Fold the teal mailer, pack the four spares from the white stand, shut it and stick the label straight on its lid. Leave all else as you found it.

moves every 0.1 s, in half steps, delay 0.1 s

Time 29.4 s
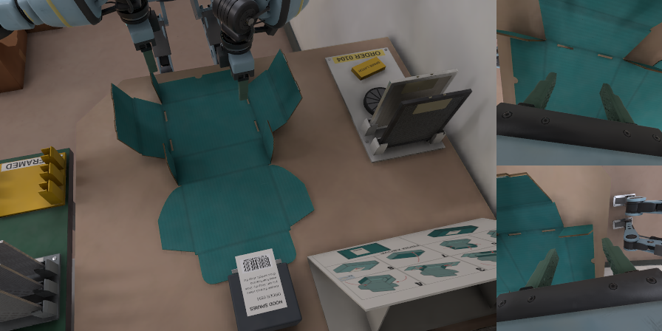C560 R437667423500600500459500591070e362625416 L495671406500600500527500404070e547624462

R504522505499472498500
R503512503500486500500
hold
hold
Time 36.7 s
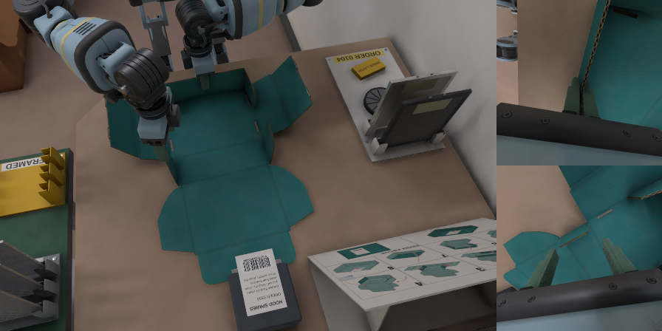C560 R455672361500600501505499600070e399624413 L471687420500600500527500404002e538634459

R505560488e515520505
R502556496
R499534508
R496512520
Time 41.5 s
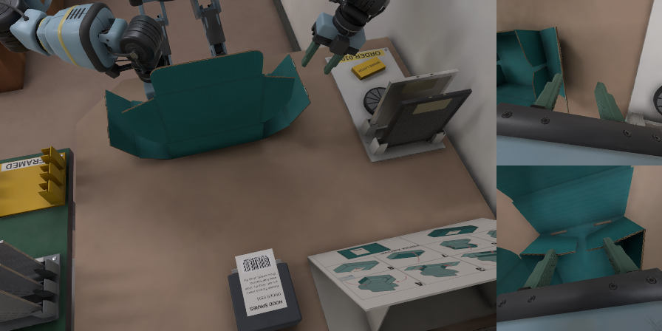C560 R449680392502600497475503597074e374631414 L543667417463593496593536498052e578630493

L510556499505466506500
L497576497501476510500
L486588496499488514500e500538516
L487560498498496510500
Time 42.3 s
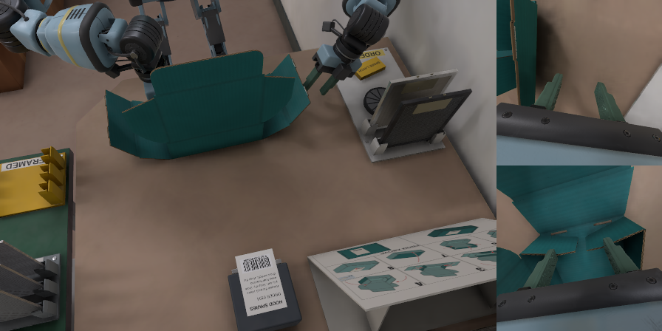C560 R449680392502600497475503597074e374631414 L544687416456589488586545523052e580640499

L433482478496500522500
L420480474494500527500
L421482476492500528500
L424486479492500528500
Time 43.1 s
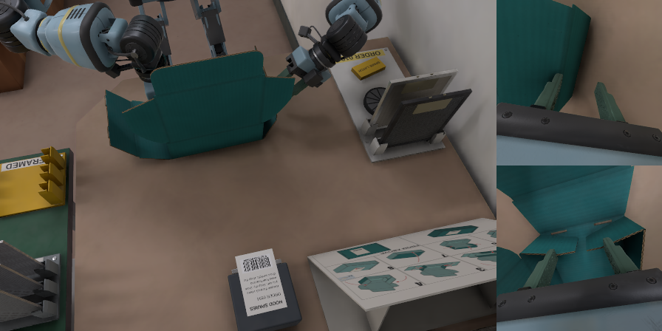C560 R449680392502600497475504597074e374631414 L518681408431570482567572518052e574648493

L449482486502502490500
L454486487506500479500
L458494489508500469500
L465502490508500467500
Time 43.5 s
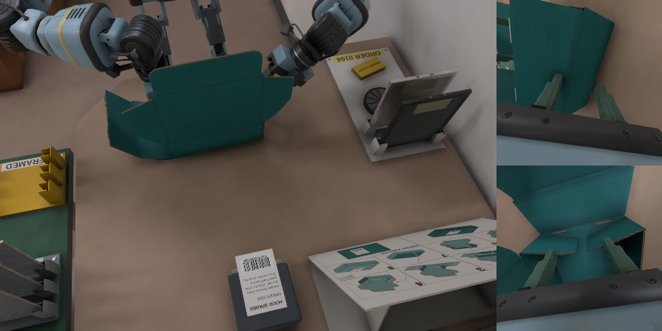C560 R449680392502600496475504597074e374631414 L507678406435574483571567519052e571645486

L472508492510502465500
L479514494511502464500
L483514496510500465500
L492512497504500478500
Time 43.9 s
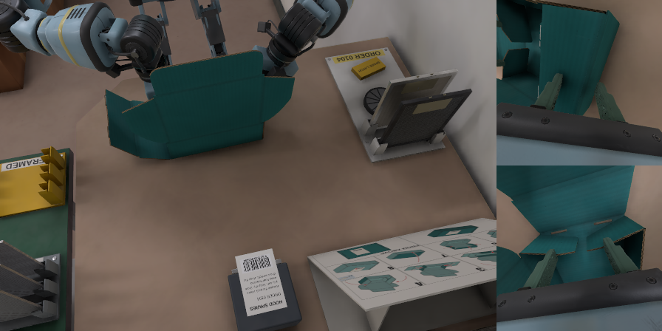C560 R449680392503600497475504597074e374631414 L501678404455588489586547522052e564638477

hold
L502506499
L502504499502500499500
L500504500502500496500
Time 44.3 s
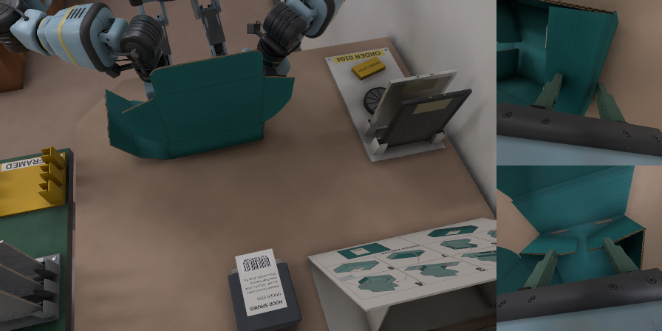C560 R449680392503600496475504597074e374631414 L500679404463592490590538523052e561636473

L498508501505500485500
L496512501508500472500e474472473
L496518501510498465500
L500522500510498462500
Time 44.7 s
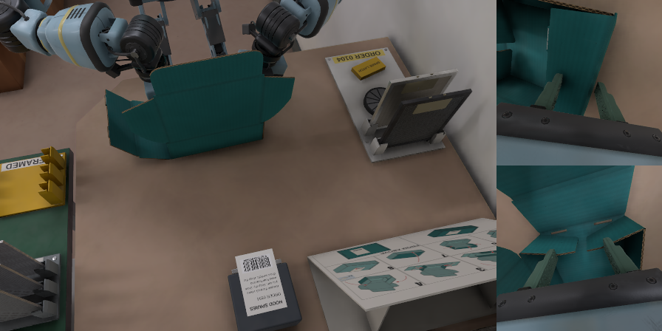C560 R449680392503600496475504597074e374631414 L499679404473596493593528524052e559633470

R494526505e498504501 L502534499510500462500
R495522504504498505500e503500500 L504544499508500467500
R497520503 L513546502506500482500
R497516500 L521538506502500496500
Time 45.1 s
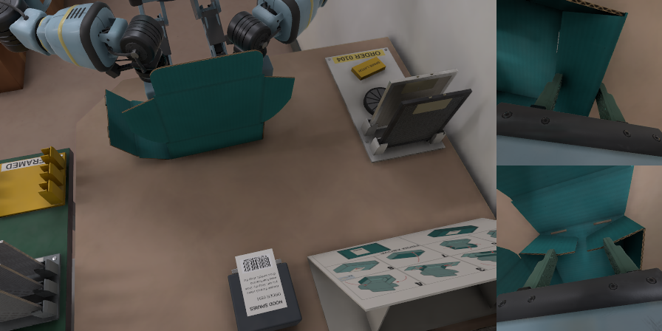C560 R449680392502600498475503597074e374630414 L499686404499600499597501526053e549630464

R499512498504500505500 L520524504
R499508498
hold
hold
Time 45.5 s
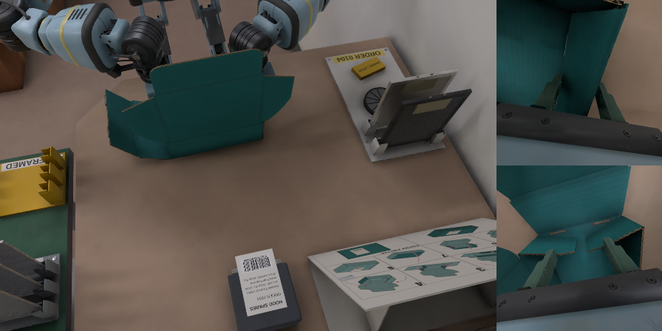C560 R449680392501600500475501597075e375630414 L502691405500600500597500526053e550632465

L502502499
hold
L502506499500500500460
L506510500500500500460
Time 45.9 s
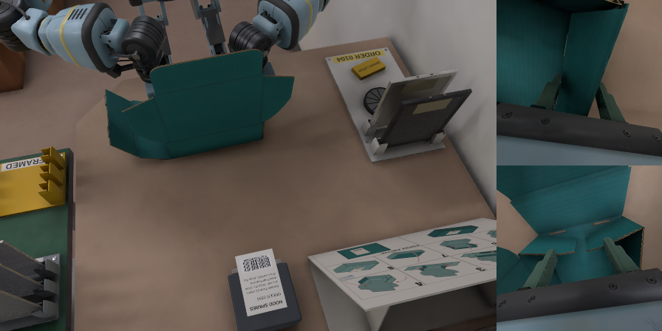C560 R449680392501600499475501597075e375630414 L502691405500600500597500526053e550632465

L508512501500500500460
L511510501502500499464
hold
hold
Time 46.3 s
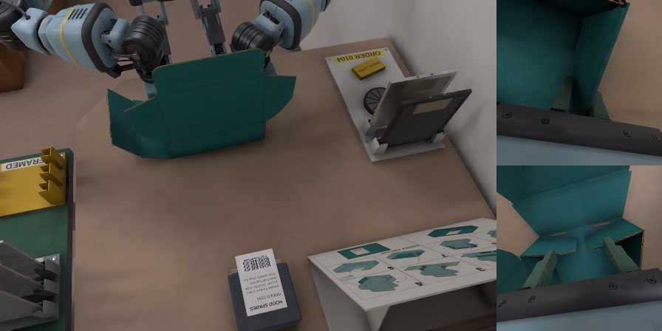C560 R449680392500600499475501597075e375630414 L503691405499600499597501526021e551632465

hold
hold
hold
hold
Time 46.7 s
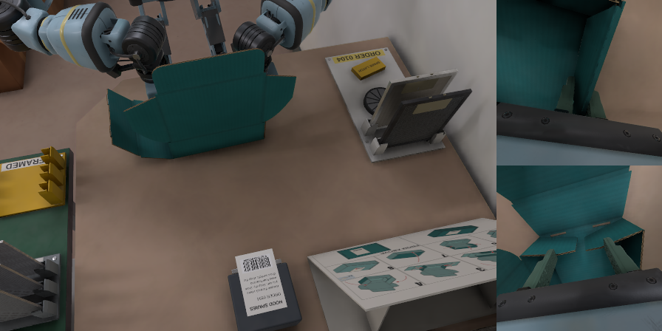C560 R449680392500600499475501597075e375630414 L504691406499600500597501526014e552632466

hold
hold
hold
hold
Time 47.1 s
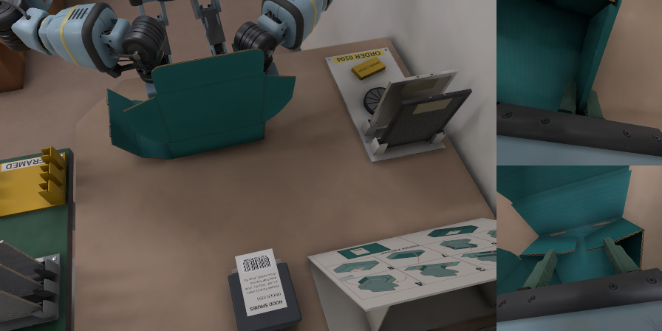C560 R449680392500600499475501597075e375630414 L504691405499600500597501526009e552633466

hold
hold
hold
hold
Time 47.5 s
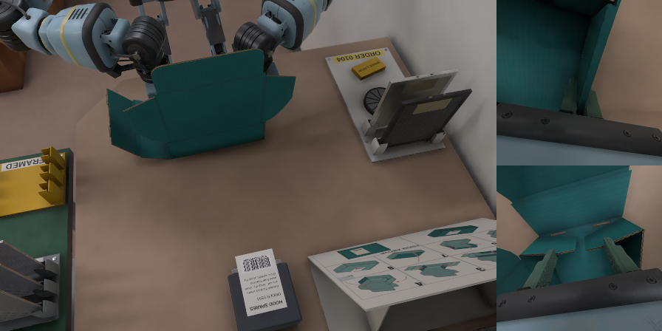C560 R449680392500600499475501597075e375630414 L504692406500600500597500526008e552632466

hold
hold
L490508498
R497506497503500500477
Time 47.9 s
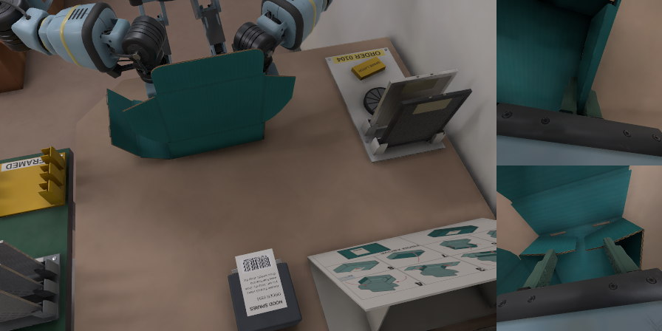C560 R449680392500600499475501597075e375630414 L504692405500600500597500526008e552632466

R496484498504508499500
R493456501506518498500
R489448499507526496500
R484468500510532494500
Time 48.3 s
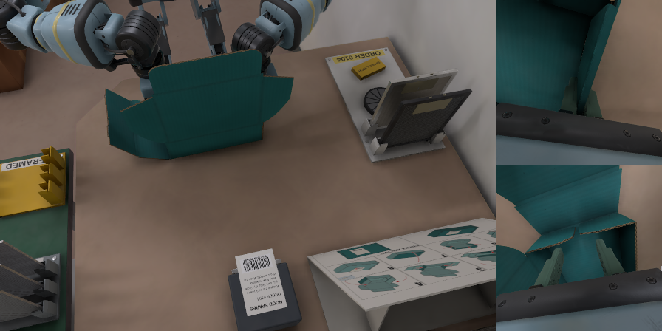C560 R448674392502600502483499599052e374628414 L503692405500600500597500525008e551632465

R482484500510536494500
R482488500510536494500
R484488500510534494500
R483488499512534495500
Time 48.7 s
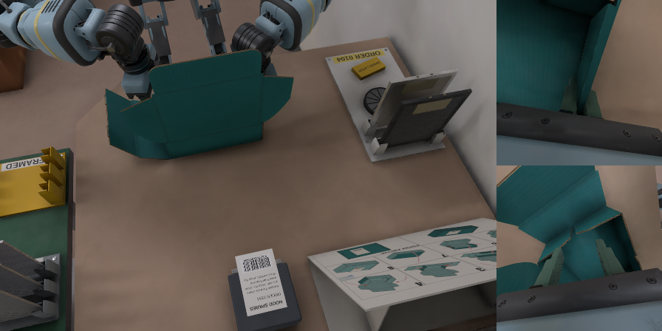C560 R444670392508599508509491599052e370628415 L503692405500600500597500525008e551632465

R482486497512536495500e474494507
R480486499509536495500
R476488497509534495500
R471492494510534494500
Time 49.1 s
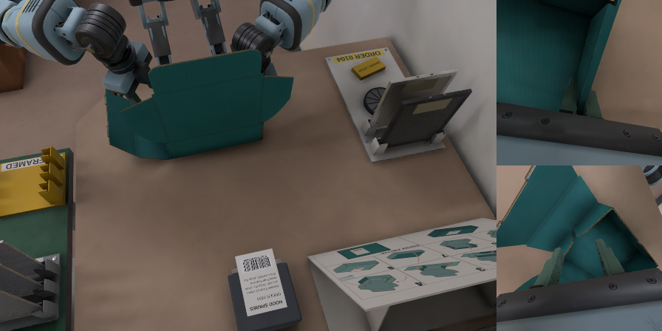C560 R440666392514598512535483592052e364627416 L503692405500600500597500525008e551632465

R461492489510536494500
R447494485510536494500
R435498480510534494500
R425502475510534494500
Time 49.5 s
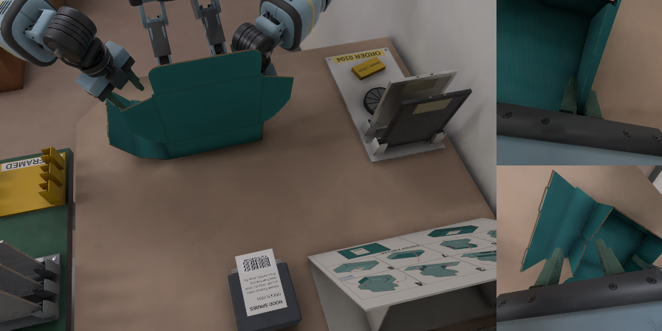C560 R430665390522596515557475578052e355628419 L503692405500600500597500526008e551632465

R418502473509536495500e438496532
R418502473509536495500e442496534
R425506475509534495500e451498532
R435514477509534495500
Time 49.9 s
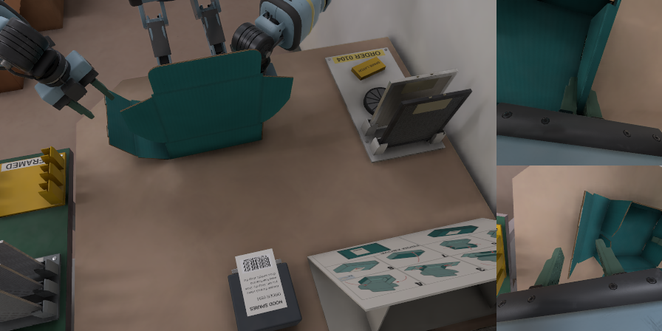C560 R413665384530594515574467559052e342628426 L503692405500600500597500525008e551632465

R454528484510536496500
R475540490509536498500
R490556495509534498500
R497564497509530495500
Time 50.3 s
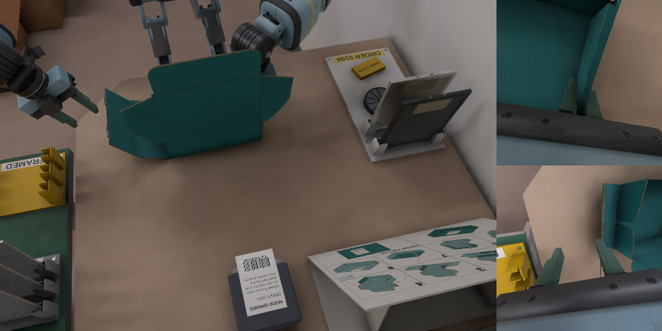C560 R405672381536593512586462535052e335629431 L503692405500600500597500525008e551632465

R515568503508520488500
R538564507506508479500
R563536514507500475500
R577504518508500472500e513518494
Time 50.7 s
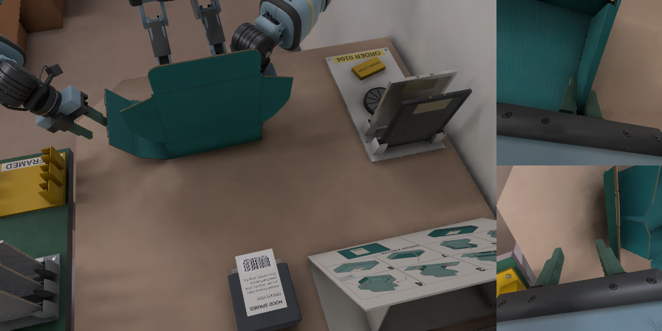C560 R410686382547587513584451522052e334635434 L503692405500600500597500525008e551632465

R584488520507500468500e513516494
R582490521508500467500e513524497
R576490521508500472500e519524491
R570490519506498482500e522518489
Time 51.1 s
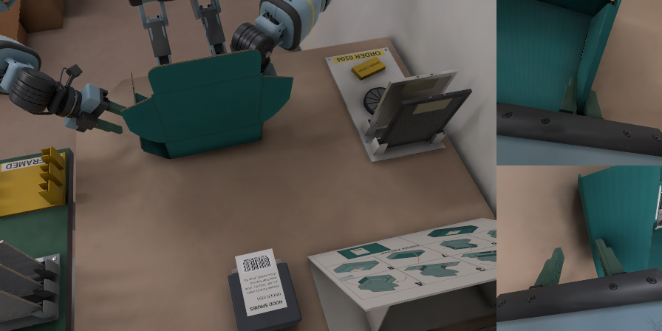C560 R427683387566573517570431518052e337640432 L503692405500600500597500525008e551632465

R563490517e525508483
R558488515500498503500
R553488515496500517500
R547492515494500529500
